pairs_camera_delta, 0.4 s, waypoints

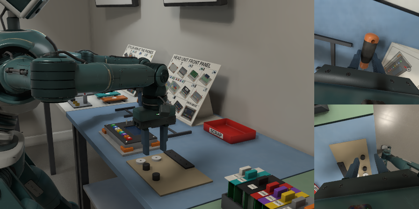R -7 122 944, 0 96 27, -86 14 -50, 44. L -70 -8 1782, -1 96 28, 87 -13 47, 32. Base. Camera 507, 0 -96 -27

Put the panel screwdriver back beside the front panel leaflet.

R: position x=+0 y=+0 z=+0 | L: position x=+0 y=+10 z=+2 rotation rx=+0.0 ry=+0.0 rz=-0.2 grip=-32 | base forward=+0 left=+0 turn_left=+0.0
